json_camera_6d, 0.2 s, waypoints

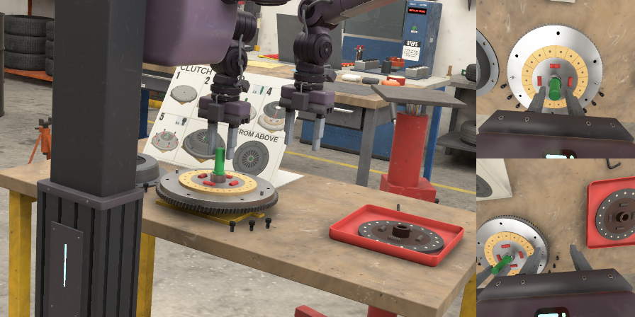R 141 -36 1518, -9 96 25, 84 21 -50, 57. L -39 -15 1558, -9 97 24, 84 20 -50, 39. Base. Camera 1296, 9 -97 -24
{"right": {"position": [0.141, -0.036, 1.518], "rotation": [0.532, -0.163, 0.831, 0.842, 0.205, -0.499], "gripper": 0.057}, "left": {"position": [-0.039, -0.015, 1.558], "rotation": [0.532, -0.162, 0.831, 0.842, 0.201, -0.500], "gripper": 0.039}, "base": [0.000, 0.000, 0.000]}

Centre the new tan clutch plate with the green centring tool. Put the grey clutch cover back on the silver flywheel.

{"right": {"position": [0.107, -0.051, 1.554], "rotation": [0.534, -0.164, 0.829, 0.841, 0.206, -0.500], "gripper": 0.092}, "left": {"position": [-0.047, -0.053, 1.566], "rotation": [0.529, -0.165, 0.832, 0.844, 0.198, -0.498], "gripper": 0.072}, "base": [0.000, 0.000, 0.000]}
